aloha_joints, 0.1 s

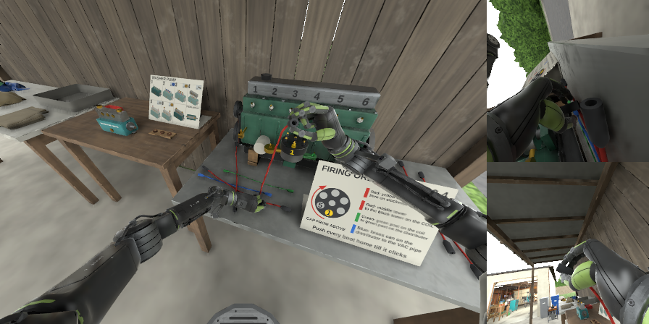R joints 56 57 -58 100 27 47 98, 462 -126 487, -13 99 6, 50 2 86, 14, tips 15 32 124, 24 61 126, 6 61 125, -11 43 56, -22 41 51. L joints 49 11 -72 47 -47 41 12, 566 -67 25, 67 -56 -49, 65 76 1, 33, tips 15 -23 124, 24 -70 125, 6 -71 125, -10 -40 66, -21 -39 59. Torso joints 398. Base. Head 0 41. Camera 107 -2 675, 75 0 -66, 0 -100 0
[0.853, 0.199, -1.264, 0.824, -0.826, 0.719, 0.209, 0.35, 0.015, -0.023, 0.124, 0.024, -0.070, 0.125, 0.006, -0.071, 0.125, -0.010, -0.040, 0.066, -0.021, -0.039, 0.059, 0.975, 1.000, -1.014, 1.742, 0.467, 0.819, 1.705, 0.14, 0.015, 0.032, 0.124, 0.024, 0.061, 0.126, 0.006, 0.061, 0.125, -0.011, 0.043, 0.056, -0.022, 0.041, 0.051, 0.398, 0.000, 0.000, 0.000, 0.000, 0.720]

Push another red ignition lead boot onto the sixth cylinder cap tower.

[0.853, 0.199, -1.265, 0.824, -0.827, 0.718, 0.210, 0.27, 0.015, -0.026, 0.124, 0.024, -0.067, 0.125, 0.006, -0.067, 0.125, -0.010, -0.040, 0.066, -0.021, -0.039, 0.059, 0.975, 0.999, -1.014, 1.742, 0.467, 0.819, 1.704, 0.00, 0.016, 0.053, 0.117, 0.022, 0.050, 0.121, 0.005, 0.052, 0.121, -0.011, 0.043, 0.056, -0.022, 0.041, 0.052, 0.398, 0.000, 0.000, 0.000, 0.000, 0.721]
